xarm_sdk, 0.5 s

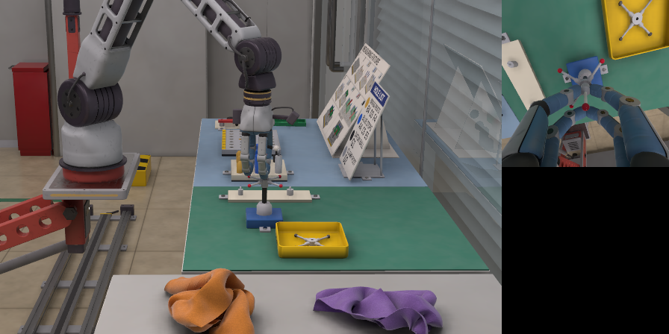R 702 -365 1001, 0 0 -100, -21 -98 0, 9, tips 18 -12 146, 18 13 147, -18 6 143, -18 -5 144. Camera 639 -2116 1534, 3 96 -29, 100 -3 1
arm.set_servo_cartesian([702.2, -364.7, 1000.9, 179.8, 0.0, -12.2])
arm.set_gripper_position(61)
arm.move_thumb(18.3, -12.0, 146.5)
arm.move_index(18.4, 13.1, 146.8)
arm.move_middle(-18.4, 6.4, 143.5)
arm.move_ring(-18.4, -4.7, 143.5)

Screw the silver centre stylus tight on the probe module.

arm.set_servo_cartesian([717.5, -351.1, 1000.8, 179.9, -0.4, -81.4])
arm.set_gripper_position(0)
arm.move_thumb(18.5, 2.0, 140.4)
arm.move_index(18.4, -8.7, 137.0)
arm.move_middle(-18.4, -5.5, 137.9)
arm.move_ring(-18.4, 7.2, 137.9)
